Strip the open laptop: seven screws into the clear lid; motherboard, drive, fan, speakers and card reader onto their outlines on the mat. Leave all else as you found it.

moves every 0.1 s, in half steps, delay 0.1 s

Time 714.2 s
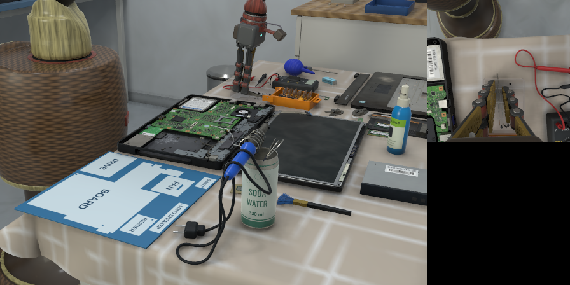C523 R523611608488599506544500590011e465462607

hold
hold
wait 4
R498498496
hold
hold
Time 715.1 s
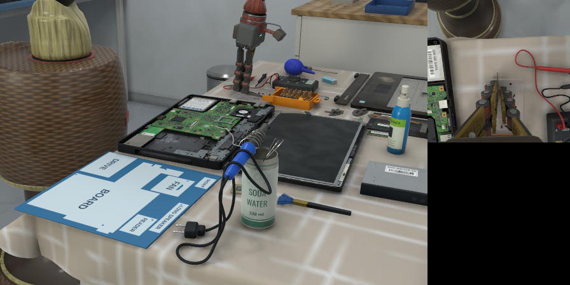C523 R523611608488599506544500590004e465462607

hold
R498498500500500500508
hold
hold
hold
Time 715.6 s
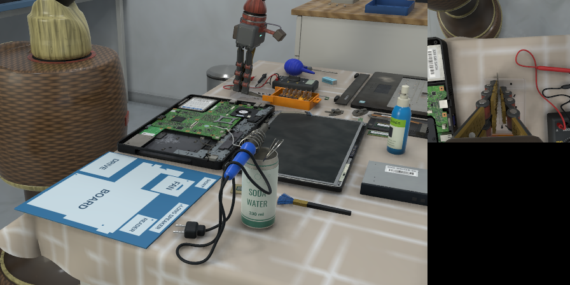C523 R523612608488599506544500590004e465462607

hold
hold
R498496498500500500496
hold
hold
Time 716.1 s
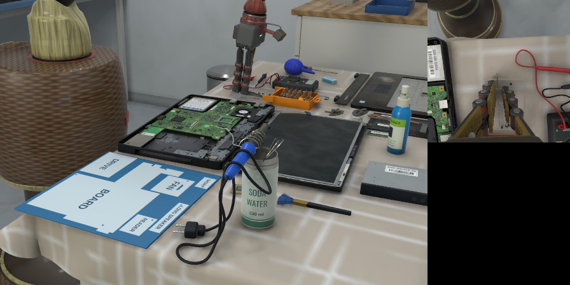C523 R523611608488599506544500590012e465462607

hold
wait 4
R498498500500500500507
hold
hold
hold
